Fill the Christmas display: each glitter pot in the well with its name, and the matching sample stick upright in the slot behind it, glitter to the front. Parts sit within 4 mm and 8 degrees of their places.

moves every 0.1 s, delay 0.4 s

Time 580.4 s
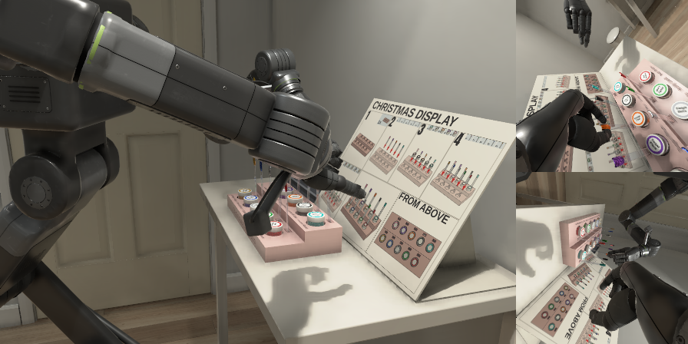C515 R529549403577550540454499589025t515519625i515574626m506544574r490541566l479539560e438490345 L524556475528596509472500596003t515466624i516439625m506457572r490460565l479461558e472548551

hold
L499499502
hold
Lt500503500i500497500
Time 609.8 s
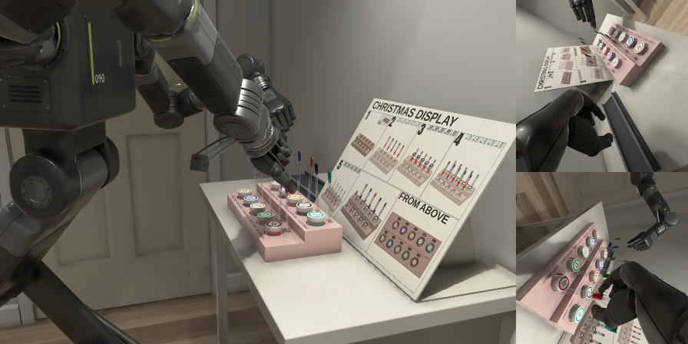C515 R510561446562576518472500596012t515528624i515566625m507543573r490540566l478539559e458476362 L513558548537592511472500596014t515474624i515433625m506456574r490460566l479461560e426544592

Rm500500501r500500501l500500501
hold
Rt500502500i500498500m500500499r500500499l500500499
Rt500500501i499500500m500500501r500500501l500500501
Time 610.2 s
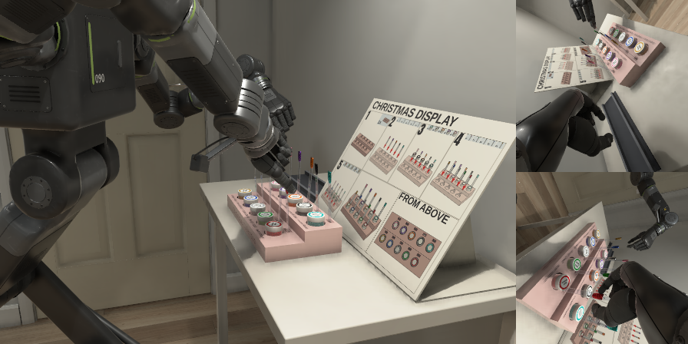C515 R510561446562576518472500596009t515530624i515564625m506543573r490540565l479539559e458476361 L513558548537592511472500596014t515474624i515433625m506456574r490460566l479461560e426544592

Rt500502500i500498500m500500499r500500499l501500499
Rt500501500i500499500m500500501r500500501l500500501
R499499500t500503499i500497499
R499499503i500497499m500500499r500500499l500500499
R498499505t500501500i500500501m500500501r500500501l501500500
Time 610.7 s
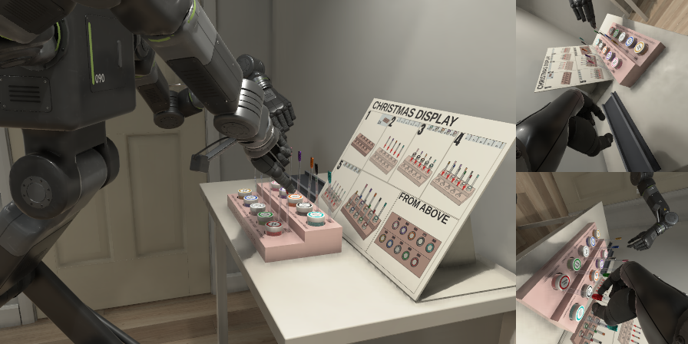C515 R510561446562576518473500596006t515531624i515562625m506543573r490540565l479539559e458476361 L513558548537592511472500596014t515474624i515433625m506456574r490460566l479461560e426544592

R498500505i500501501
R498500504t500501500i500499500m500501500r499500500
R498499503t500499500i500500499m500501500r499500500
hold
R499499500i500501500m500500501
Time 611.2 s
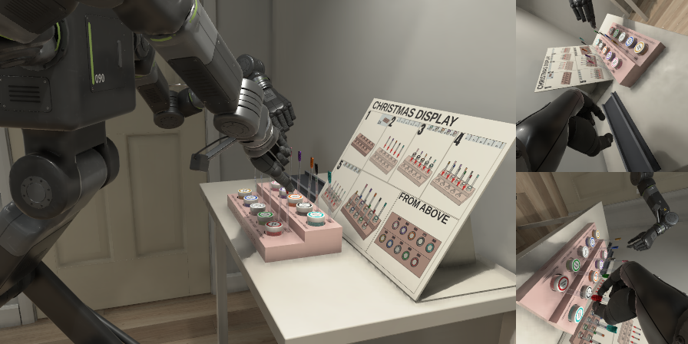C515 R510561447562576518472500596004t515533624i516561626m506543574r490540566l479539559e459475362 L513558548537592511472500596014t515474624i515433625m506456574r490460566l479461560e426544592

Rt500495500i499505500r501500500
hold
hold
hold
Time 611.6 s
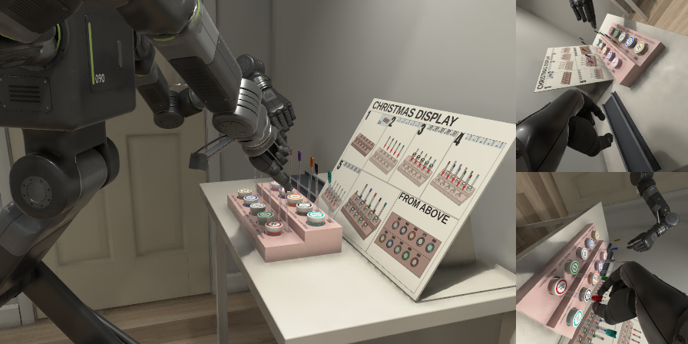C515 R509561448562576518473500596005t515533624i516560625m506544574r490540566l479539559e459475363 L513558548537592511472500596014t515474624i515433625m506456574r490460566l479461560e426544592

R500497499t500498500i500503500
R500494499
R499490499
R499485499
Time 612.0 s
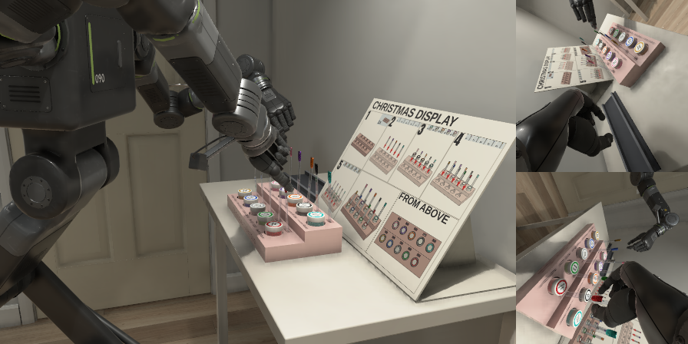C515 R509561448562576518473500596011t515528624i515564625m506544575r490540566l479539559e459475363 L513558548537592511472500596014t515474624i515433625m506456574r490460566l479461560e426544592

R500483499
R500487499
R500492500
hold
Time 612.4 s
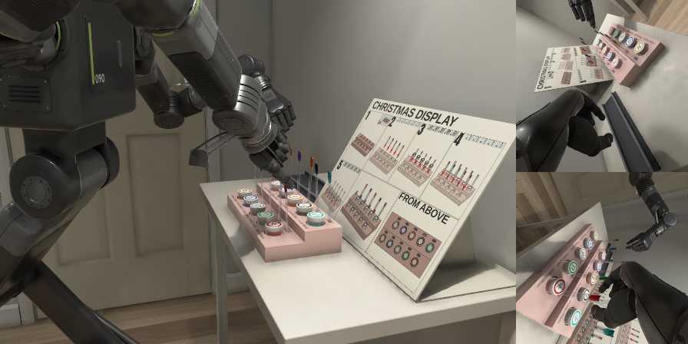C515 R509559448562576518472500596014t515527624i515567625m506544575r491540566l479539559e458472363 L513558548537592511472500596014t515474624i515433625m506456574r490460566l479461560e426544592

R499498499
hold
hold
R499495498501498499500
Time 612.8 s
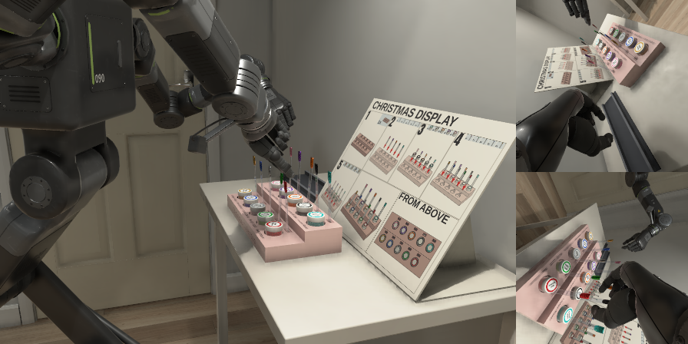C515 R509554448562576518473500596014t515527624i515567625m506544575r491540566l479539559e458469364 L513558548537592511472500596014t515474624i515433625m506456574r490460566l479461560e426544592

R498489496501496498500
R495482491502494496500
R492477485503492495500
R487475477503489494500
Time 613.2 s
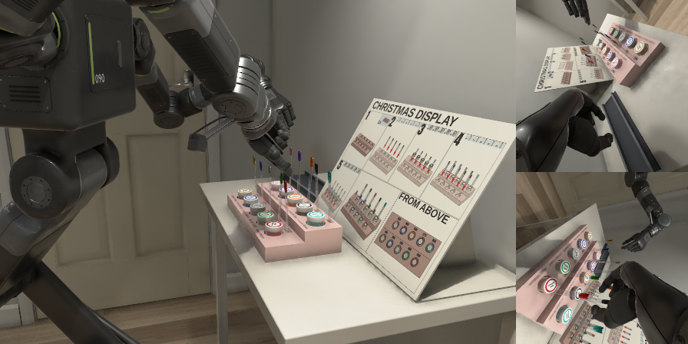C515 R509554448562576518472500596014t515527624i515567625m506544575r491540566l479539559e457468363 L513558548537592511472500596014t515474624i515433625m506456574r490460566l479461560e426544592

R483476472503488493500
R479479472504488493500
R479483476503489493500e461516475
R483488483502491495500e470514482
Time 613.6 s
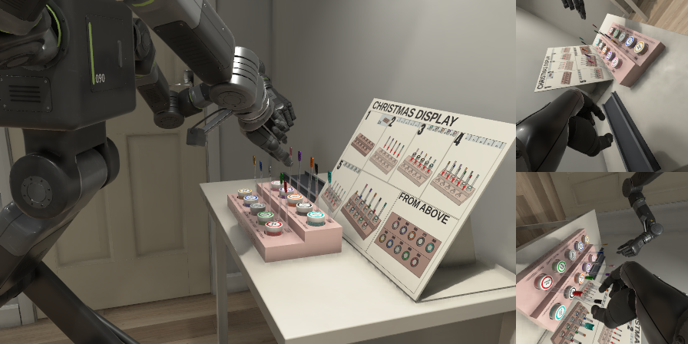C515 R507547445564573525465499594014t515527624i515567625m506544575r491540566l479539559e451468358 L513558548537592511472500596014t515474624i515433625m506456574r490460566l479461560e426544592

R488492490501494497500e480512488
R494495496501497499500e491505495
Re497503498
hold
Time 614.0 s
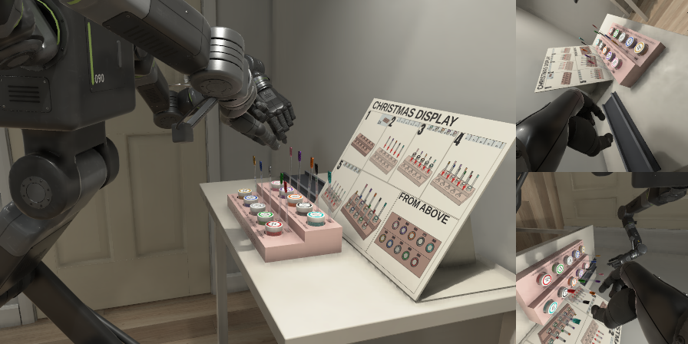C515 R499538434566564540448500586014t515527624i515567625m506544575r491540566l479539559e432474344 L513558547537592511472500596014t515474624i515433625m506456574r490460566l479461560e427544592

hold
hold
hold
hold
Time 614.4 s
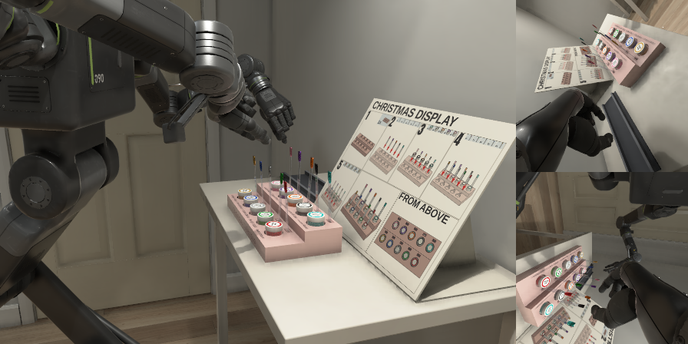C515 R496536433565562543445499583014t515527624i515567625m506544575r491540566l479539559e429475343 L513558547537592511472500596014t515474624i515433625m506456574r490460566l479461560e426544592

R500500500
hold
hold
hold
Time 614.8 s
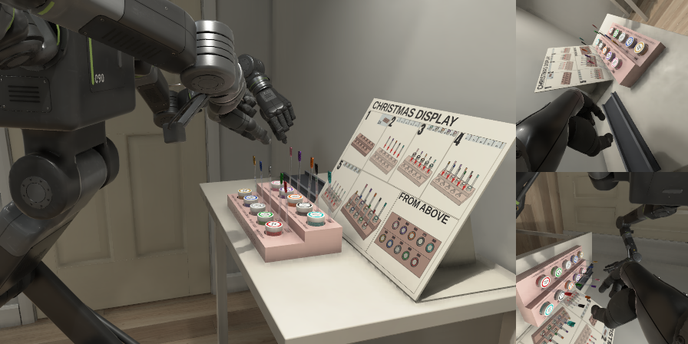C515 R496536433565562543445499583014t515527624i515567625m506544575r491540566l479539559e429475343 L513558547537592511472500596014t515474624i515433625m506456574r490460566l479461560e426544592

hold
hold
hold
hold
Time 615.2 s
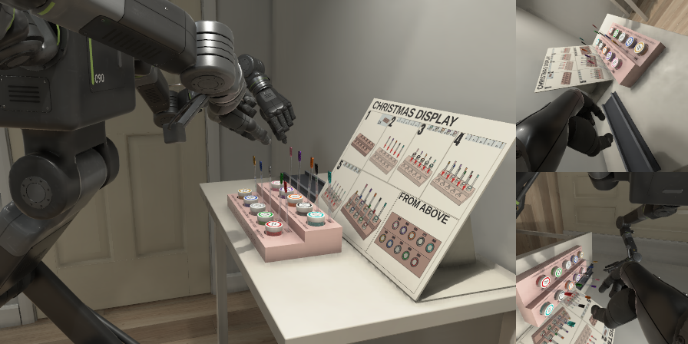C515 R496536433565562543445499583014t515527624i515567625m506544575r491540566l479539559e429475343 L513558547537592511472500596014t515474624i515433625m506456574r490460566l479461560e426544592

done
